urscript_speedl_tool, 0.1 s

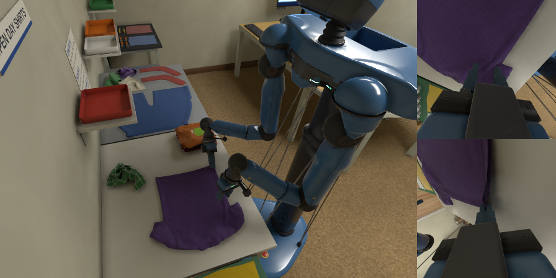R 49 997 865, 16 76 -63, -26 65 72, 3. L 91 914 619, -18 98 1, 83 15 53, 36. Base. Camera 1023, 2 68 73, 100 -3 0

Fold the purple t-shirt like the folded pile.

speedl(in_tool([0.000, 0.000, 0.000, 0.00, 0.00, 0.00]), a=5) # right
rq_move(255) # right
speedl(in_tool([-0.135, 0.125, 0.050, -0.17, -0.04, 0.60]), a=5) # left
rq_move(158) # left
set_base([0.000, 0.000, 0.00])
